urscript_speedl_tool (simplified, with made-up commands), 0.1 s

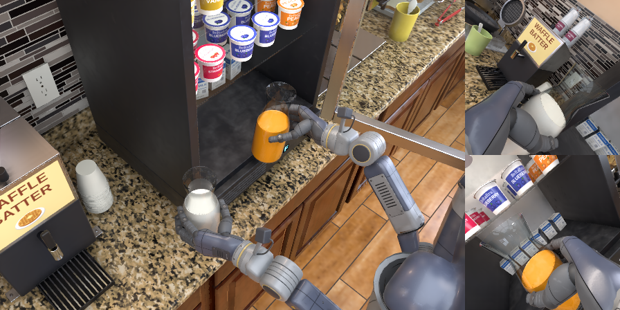R 118 792 752, -96 28 -3, -3 0 100, 77, tips 15 3 124, 20 95 125, 3 95 125, -13 94 122, -27 90 109. L -48 835 534, -26 14 96, 97 0 26, 77, tips 14 -4 124, 20 -96 126, 4 -96 125, -13 -96 122, -29 -94 108. Camera 1051, 2 77 64, 100 -2 0

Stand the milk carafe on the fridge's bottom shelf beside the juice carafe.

right: speedl(in_tool([-0.010, 0.217, 0.013, -0.30, 0.06, 0.03]), a=5)
right: rq_move(91)
right: set_thumb([0.000, 0.000, 0.000])
right: set_index([0.000, 0.000, 0.000])
right: set_middle([0.000, 0.000, 0.000])
right: set_ring([0.000, 0.000, 0.000])
right: set_little([0.000, 0.000, 0.000])
left: speedl(in_tool([0.058, 0.145, 0.038, -0.10, 0.00, 0.02]), a=5)
left: rq_move(89)
left: set_thumb([0.000, 0.000, 0.000])
left: set_index([0.000, 0.000, 0.000])
left: set_middle([0.000, 0.000, 0.000])
left: set_ring([0.000, 0.000, 0.000])
left: set_little([0.000, 0.000, 0.000])
